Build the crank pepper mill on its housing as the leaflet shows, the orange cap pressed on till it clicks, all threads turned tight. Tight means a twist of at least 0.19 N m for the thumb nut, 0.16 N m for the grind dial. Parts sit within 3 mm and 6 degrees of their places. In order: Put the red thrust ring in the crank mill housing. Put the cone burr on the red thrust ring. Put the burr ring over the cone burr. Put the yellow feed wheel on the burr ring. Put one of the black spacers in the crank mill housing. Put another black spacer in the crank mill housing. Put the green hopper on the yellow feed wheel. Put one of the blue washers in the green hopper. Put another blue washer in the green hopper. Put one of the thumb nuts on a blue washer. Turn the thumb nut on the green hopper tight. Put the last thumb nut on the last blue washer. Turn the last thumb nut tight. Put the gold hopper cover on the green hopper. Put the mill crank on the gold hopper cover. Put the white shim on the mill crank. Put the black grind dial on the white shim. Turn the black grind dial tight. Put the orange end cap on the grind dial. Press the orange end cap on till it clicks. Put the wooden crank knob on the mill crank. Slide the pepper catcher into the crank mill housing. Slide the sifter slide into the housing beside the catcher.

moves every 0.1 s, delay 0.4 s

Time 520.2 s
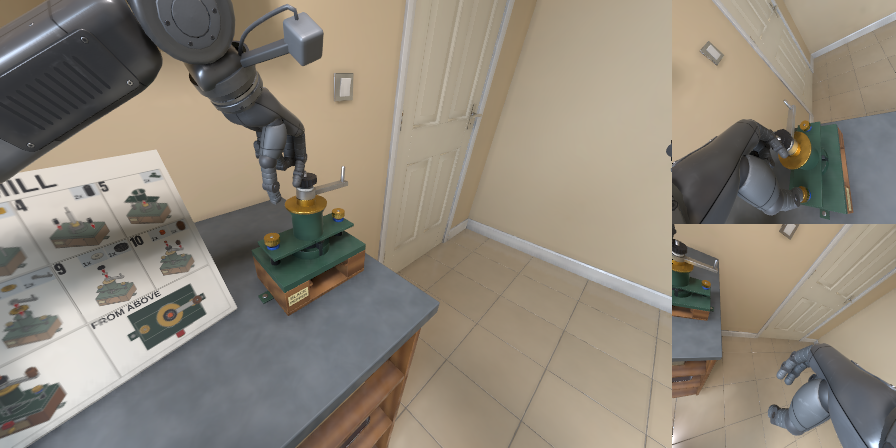C531 R581519295500600500500500600035t515521624i523572625m506572626r490540566l479539560e626526239 L481539338500600501464501407029t515487624i516429625m506456574r490460566l478461559e410528281 E500517

L523498466e502493497
L499498469i502510500e489496494
L474500487i500503500e478504493
L459499507e475509493
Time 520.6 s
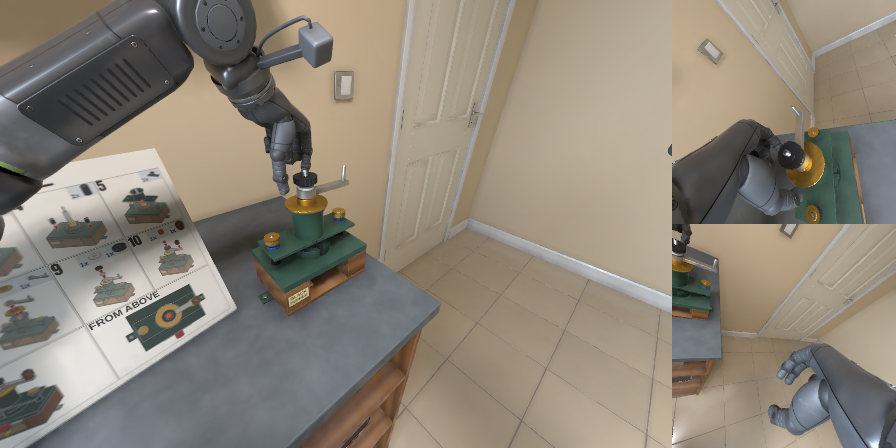C532 R581519295500600499500501600035t515521624i523572625m506572626r490540566l479539560e626526238 L486540344500600500465500406037t515487624i513414625m506456574r490460566l478461559e418527283 E500517

L462500522i500499500e485508497
L473500533i498492500
L499502529i498489501
L524501514i499494500
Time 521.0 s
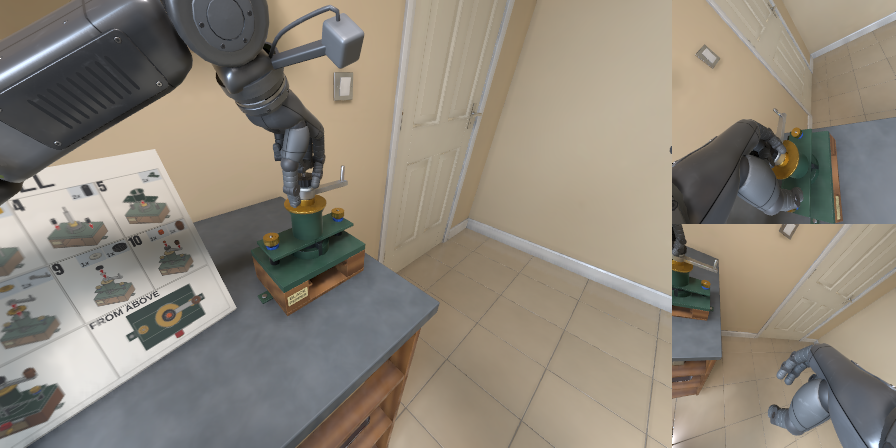C531 R581519295500600500500500600035t515521624i523572625m506572626r490540566l479539560e626526239 L486539334500600501464501407033t515487624i516423625m506456574r490460566l478461559e412527281 E500517

L538498492i500499500
L537497473i500501500
L528497470i502506500
L513498480i502509500
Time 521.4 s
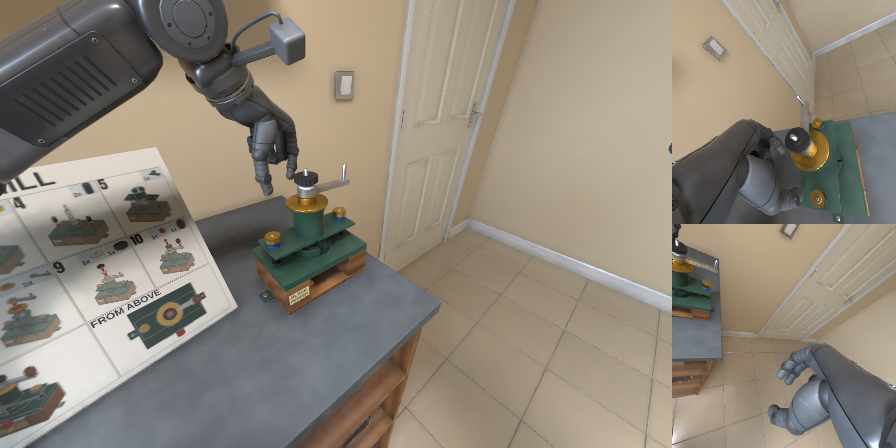C532 R581519295500600500500500600035t515521624i523572625m506572626r490540566l479539560e627525238 L479539344500600500465500406034t515487624i515420625m506456574r490460566l478461559e413528282 E500517

L502499494i501504500
L498500500i499500500
Li499499500
L498499498
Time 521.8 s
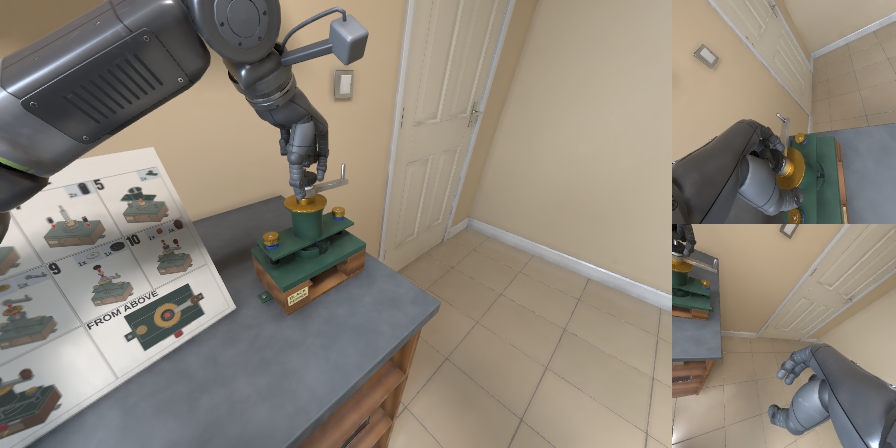C532 R581519294500600500500500600035t515521624i523572625m506572626r490540566l479539560e626525238 L492539338500600500465500406035t515487624i515417625m506456574r490460566l478461559e419526283 E500517

L489499491e489498495
L477499488
L464499498
L459500514499501500500
